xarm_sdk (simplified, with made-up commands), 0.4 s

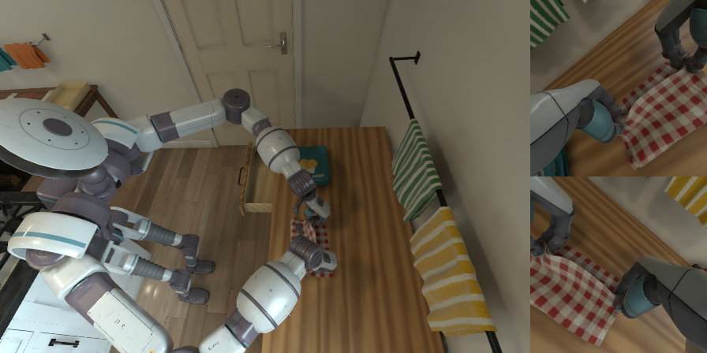R 806 -100 852, -31 -2 -95, 94 11 -31, 0, tips 22 52 152, 29 70 155, 6 68 153. L 796 101 849, -30 2 -95, -95 10 30, 0, tips 22 -52 151, 31 -71 154, 6 -69 153. Base. Camera 759 -404 1886, -15 57 -81, 99 9 -12
right.set_servo_cartesian([805.9, -100.3, 852.0, -161.9, -0.7, 96.4])
right.set_gripper_position(0)
right.move_thumb(21.7, 52.2, 151.9)
right.move_index(29.2, 70.5, 154.5)
right.move_middle(6.3, 68.4, 153.0)
left.set_servo_cartesian([795.8, 100.6, 849.4, 162.5, -0.8, -95.5])
left.set_gripper_position(0)
left.move_thumb(22.1, -52.0, 150.8)
left.move_index(30.6, -70.6, 153.6)
left.move_middle(6.0, -69.0, 152.6)
base.move(0.0, 0.0, 0.0)

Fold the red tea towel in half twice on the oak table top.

right.set_servo_cartesian([829.6, -102.5, 823.3, -159.8, -0.6, 96.1])
right.move_thumb(23.5, 65.6, 146.8)
right.move_index(28.9, 57.4, 149.5)
right.move_middle(6.6, 66.2, 151.7)
left.set_servo_cartesian([818.2, 98.6, 822.2, 160.3, -0.3, -95.6])
left.move_thumb(23.4, -63.0, 146.8)
left.move_index(29.8, -60.7, 149.9)
left.move_middle(6.5, -68.0, 152.0)
base.move(-0.1, 0.0, 0.0)
